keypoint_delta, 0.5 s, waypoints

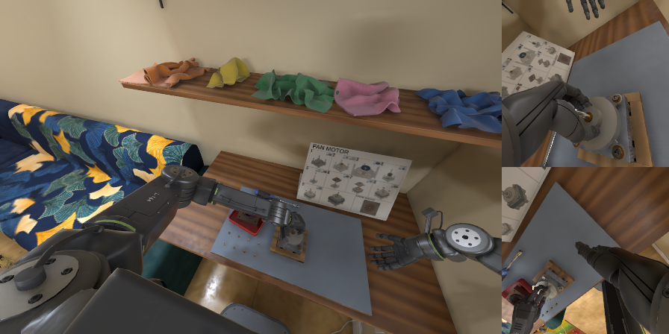R 371 535 196, -89 34 31, 32 94 -11, 25, tips 58 74 73, 27 108 93, 5 115 98, -17 109 94, -38 91 81. L 165 648 278, -2 100 -1, -96 -2 -28, 29, tips 13 -16 104, 21 -58 105, 4 -58 105, -8 -36 47, -18 -35 43. Base. Camera 753, 0 71 70, 100 0 0

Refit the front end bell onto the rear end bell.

Rt500500500i500500501m500499501r500499501l500500500 L499503500515501504486501495t501479494i498511497m501509497r500501500l500501500 B500500500
